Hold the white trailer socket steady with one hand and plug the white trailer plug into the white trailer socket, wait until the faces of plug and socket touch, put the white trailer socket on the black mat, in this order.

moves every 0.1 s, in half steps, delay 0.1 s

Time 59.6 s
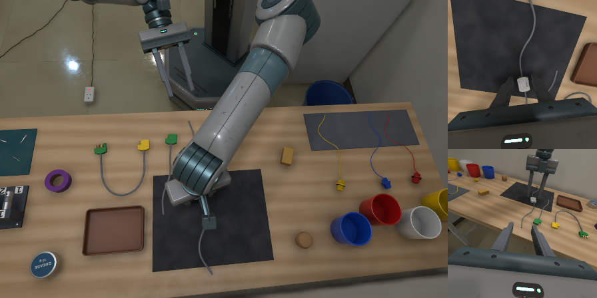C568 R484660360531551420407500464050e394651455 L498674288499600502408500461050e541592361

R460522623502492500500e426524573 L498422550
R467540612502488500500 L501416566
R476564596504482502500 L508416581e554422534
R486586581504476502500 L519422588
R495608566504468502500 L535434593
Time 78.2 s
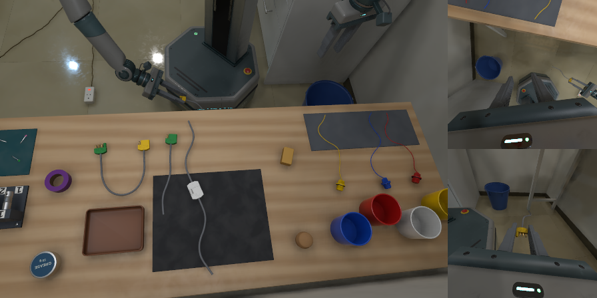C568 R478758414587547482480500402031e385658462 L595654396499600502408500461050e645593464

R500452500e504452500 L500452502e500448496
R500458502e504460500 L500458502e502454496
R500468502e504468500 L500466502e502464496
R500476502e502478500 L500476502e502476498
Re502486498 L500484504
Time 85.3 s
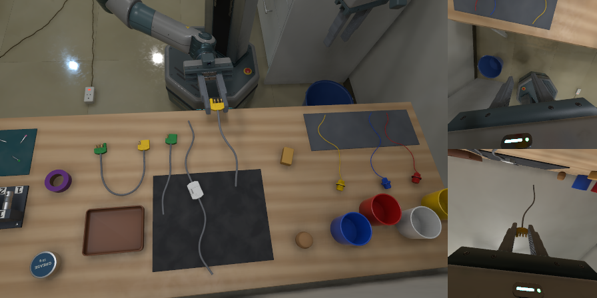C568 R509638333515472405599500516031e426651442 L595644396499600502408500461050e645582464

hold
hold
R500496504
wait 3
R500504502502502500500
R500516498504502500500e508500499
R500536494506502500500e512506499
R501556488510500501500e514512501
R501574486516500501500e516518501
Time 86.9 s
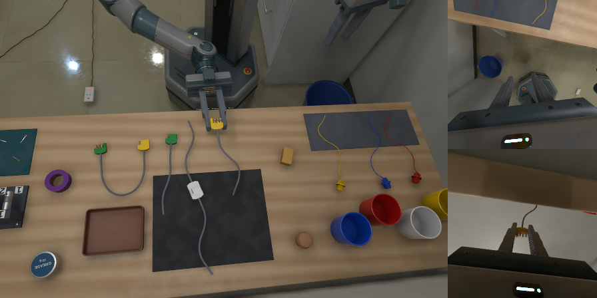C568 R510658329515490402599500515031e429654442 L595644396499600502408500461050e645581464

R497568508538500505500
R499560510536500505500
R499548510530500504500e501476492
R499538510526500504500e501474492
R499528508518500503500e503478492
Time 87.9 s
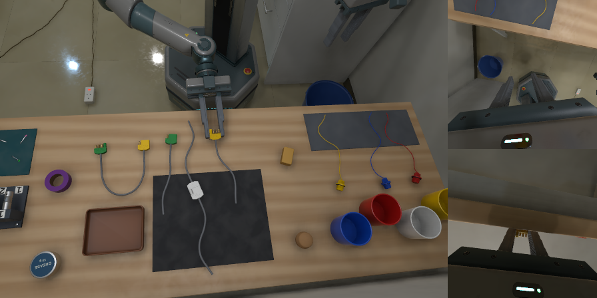C568 R509675331514521403599500515046e428647440 L595644396499600502408500461050e645581464

hold
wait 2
R500494504
R499488508
R497480512
R497470518
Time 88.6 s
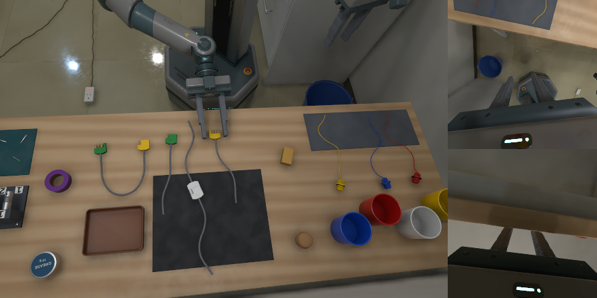C568 R509674331514521403599500515050e428647440 L595644396499600502408500461050e645581464

R494460528
R489448539e472472500
R484436553e460462503
R477426566e449456506
R470420578e443454510
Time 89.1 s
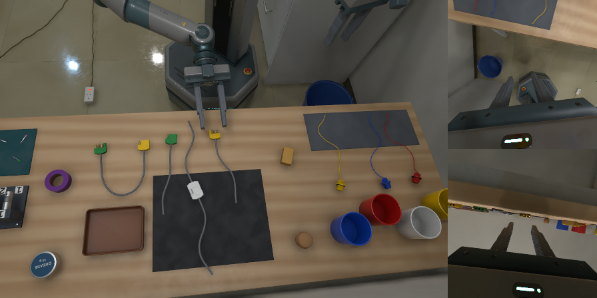C568 R508667337514521403599500515050e423643441 L595644396499600502408500461050e645581464

R467416586e441452511
R467418584e447454512
R470424578e453458512
R475434566e461460511
R480448555e469470510
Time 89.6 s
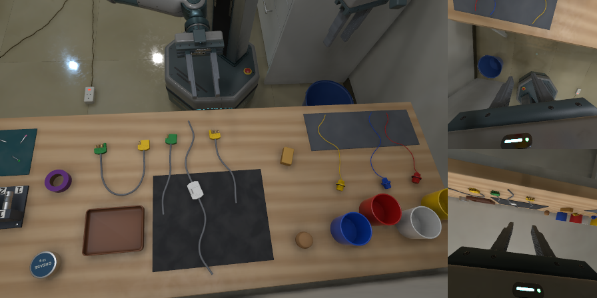C568 R502651352515521403599500515050e411634443 L595644396499600502408500461050e645582464

R485460539e479476506
R490474527e490484503
R495484518
R497490510
hold
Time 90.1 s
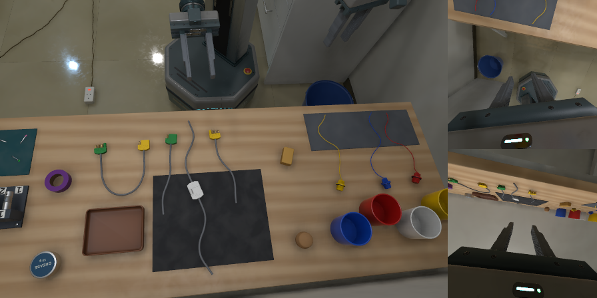C568 R499644360515521403599500515050e406629444 L595644396499600502408500461050e645581464

hold
hold
L490500497
L479502488500502500496
L458508471
L437516455500506500500
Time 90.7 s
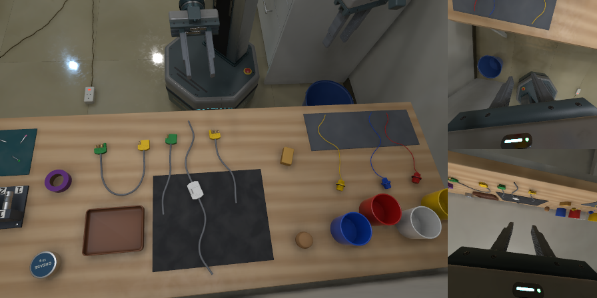C568 R498643360514521403599500515050e406629444 L593644395499600502408500461046e645581462

L416522439498508500500e486502375
L399526428498510500500e479512352
L392528421498510500500e470522337
L388528419498510502500e461536332
L386530419498510502500e453554330
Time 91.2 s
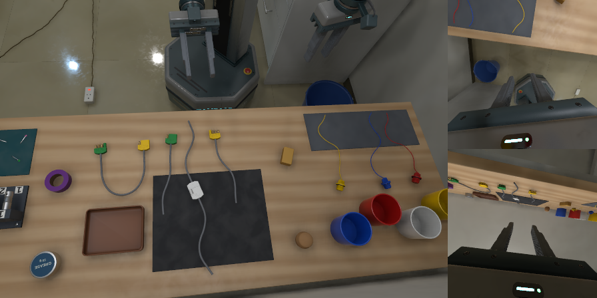C568 R498644360514521403599500515050e406629444 L578648383500600502406500466046e642581438

L386530419498510502500
L388528421498510502500
L392528423498510502500
L399526430498508502500
L410524439498508502500
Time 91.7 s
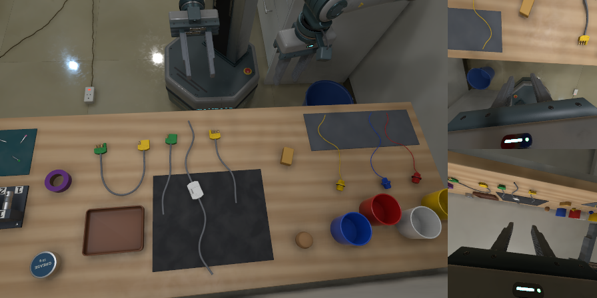C568 R498644360514521403599500515050e406629444 L555654366500600502404500473046e631596404

L418522444498506500500e395678378
L420522444498506500500e392652397
L414520439498508500500e389604411
L407520435498508498500e390562421
L399522428498510498500e391538429
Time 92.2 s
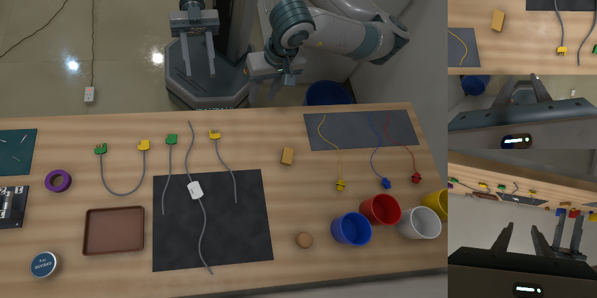C568 R499644360514521403599500515050e406629444 L539660353499600502403499477046e611626380

L393524426496510498500e391522435
L395524426496510500500e398504444
L405522432496510500500e415490455
L420518442e429482464
L437514455496506500500e446480474
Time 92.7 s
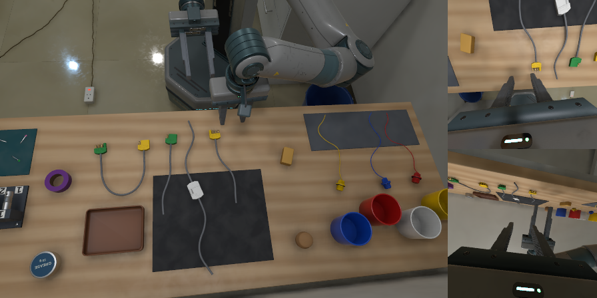C568 R498644360514521403599500515050e406629444 L518665338500600501401500484046e590631367

L456510467e465480483
L471506480
L485502489498502502500
hold
hold
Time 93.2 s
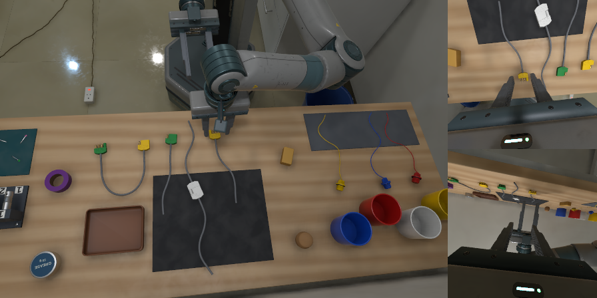C568 R498644360514521403599500515050e406629444 L509667331501600500401501487046e582627363

hold
L500500504
L500506504e502492500
L500518502e510488503
L500528502
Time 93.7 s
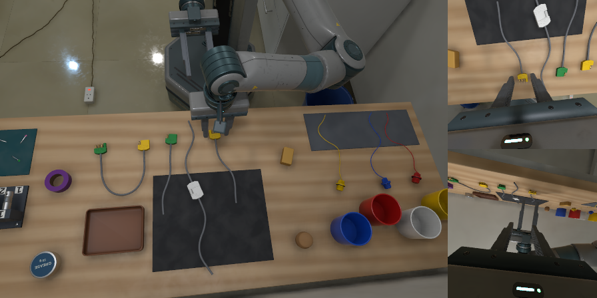C568 R498644360514521403599500515050e406629444 L509668331500600500401500487046e583627364

L502534502
L502534502
L502532502
L500528502
L500520502
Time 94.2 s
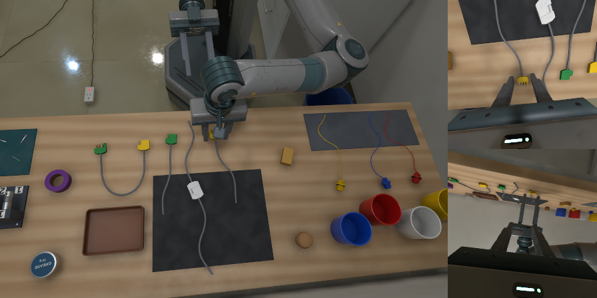C568 R498644360514521403599500515050e406629444 L509675331500600500401500487046e585627364

L498514502
L500506502
hold
hold
L500498502500500500460
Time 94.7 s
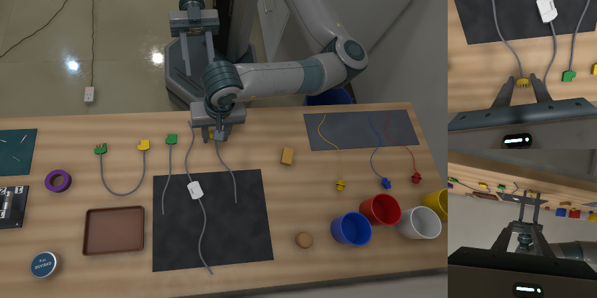C568 R498644360514521403599500515050e406629444 L509678331500600500401500487046e585628365

L500498502500500500460
L500498502500500500469
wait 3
L500488504
L500476504
L500456502
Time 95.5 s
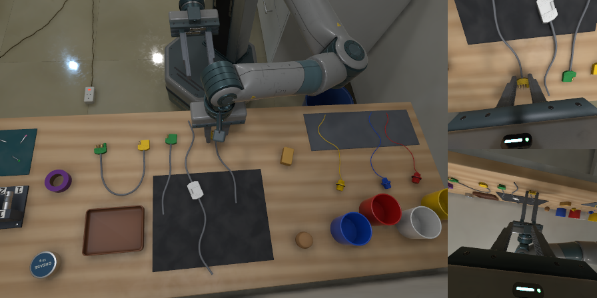C568 R498644360514521403599500515050e406629444 L509677331500600500401500487031e585628365

L500438502500502500500
L502428502500504500500
L504428502500510500500e494468496
L506438500500516500500e500464498
L508452499500524500500e504468500
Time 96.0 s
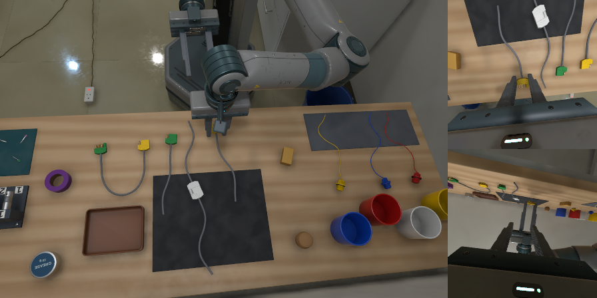C568 R498644360514521403599500515050e406629444 L510666331500600500400500490031e584624364

L510470499500530500500
L512488497500534500500
L512506499500532500500
L512522499500530500500
L508538501498522500500
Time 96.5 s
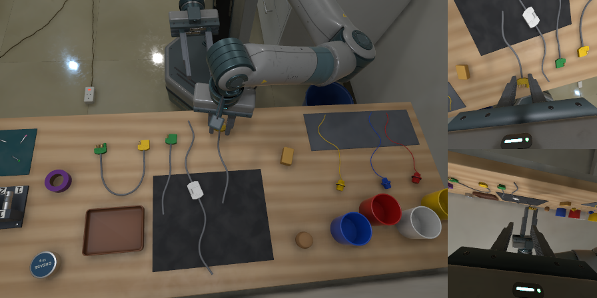C568 R498644360514521403599500515050e406629444 L512662330500600500401500511031e585620364

L506550500498516500500
L504560500
L502560502
L502552502
L500538502
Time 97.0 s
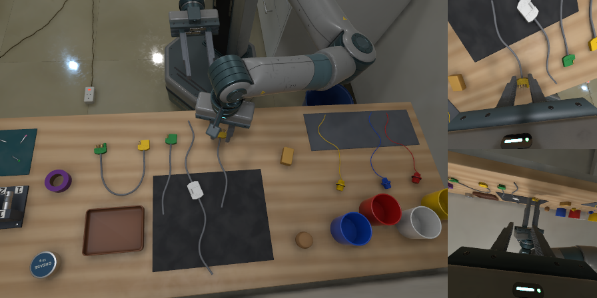C568 R498644360514521403599500515050e406629444 L513673330500600500402500519031e587624365

L500526502
hold
L500506504
L500502504500500500519
hold
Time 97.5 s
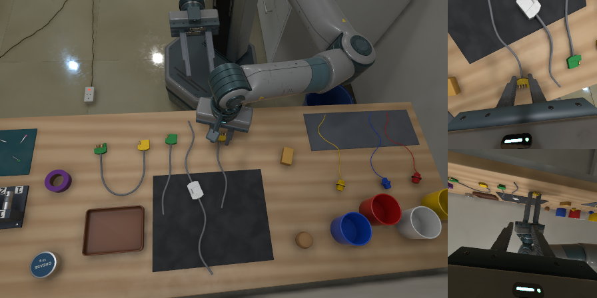C568 R498644360514521403599500515050e406629444 L513678330500600500402500519031e588626366

L500498502
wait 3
L500492502
L500486502
L500472504
L502460504
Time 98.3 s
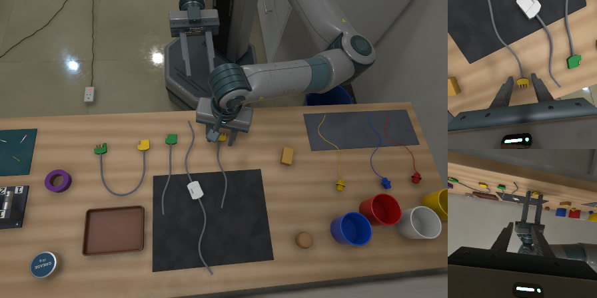C568 R498644360514521403599500515050e406629444 L513677330500600500402500520050e588625366

L512444507
L521430510
L539414517
L552402522
L560398525
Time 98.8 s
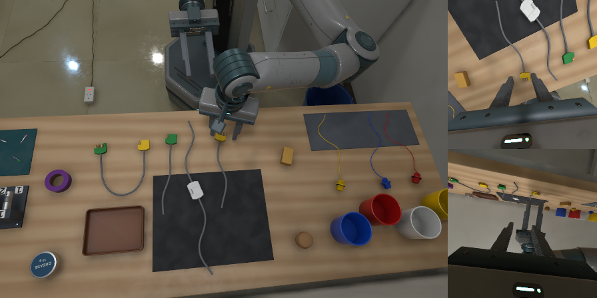C568 R498644360514521403599500515050e406629444 L516667331500600500402500520050e590622366

Re500504500 L562402527e535464517
L554414524e529462516
L546428522e523464514
L535446517e519474512
L523464512
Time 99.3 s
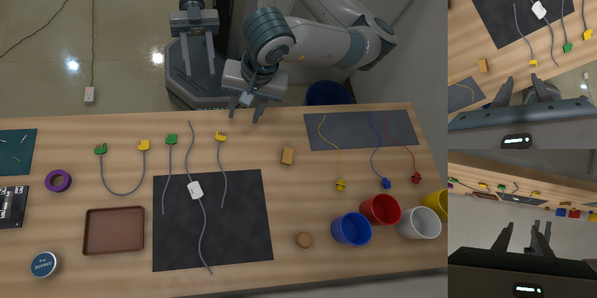C568 R499644360514521403599500515050e406629444 L527649335499600499402500520050e597615370

L513480507
L506488504
hold
hold
hold
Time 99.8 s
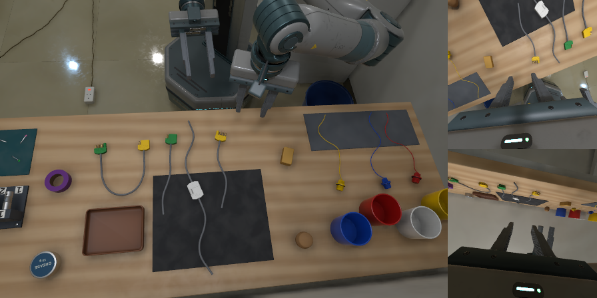C568 R498644360514521403599500515050e406629444 L530644336500600500402500519050e598613371

hold
hold
hold
hold
hold
